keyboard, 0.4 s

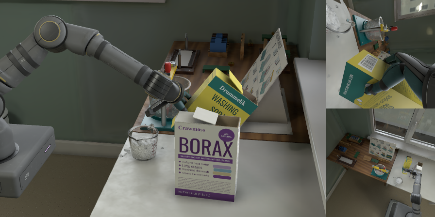R 79 646 1358, 59 80 12, 0 -14 99, 61, tips 16 -5 104, 20 73 108, 3 64 106. Base. Camera 821, -1 42 91, 100 1 0

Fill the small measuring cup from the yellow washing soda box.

> a1 r1 x15
